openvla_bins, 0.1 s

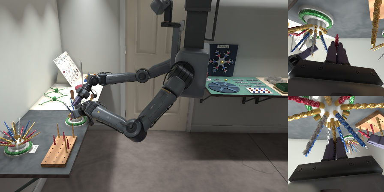R -477 58 1607, -57 80 -17, 65 32 -69, 10. L -445 124 1481, -66 28 69, -64 26 -72, 8. Base. Camera 1594, 3 -92 -39

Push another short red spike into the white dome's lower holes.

128 128 128 128 128 128 0 134 128 138 134 135 140 0 128 128 128
